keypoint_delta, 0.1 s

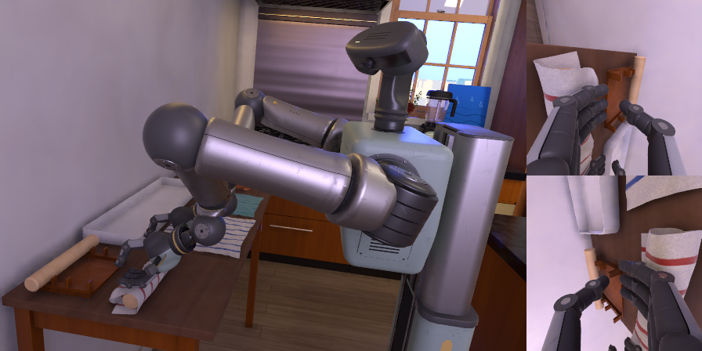R -266 474 963, -81 58 12, 57 82 -7, 14, tips 0 -16 145, 23 15 147, 0 16 147, -23 15 146. L -283 470 793, -82 56 12, -55 -83 7, 16, tips 0 17 145, 23 -17 147, 0 -17 147, -23 -17 147. Base. Camera 545, 2 27 96, 100 -8 0

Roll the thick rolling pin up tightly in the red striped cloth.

R501506500496495501501503500t500500500i500504501m500502500r500505501 L506502499497496500502504500t500500501i500497500m500498500r500501500
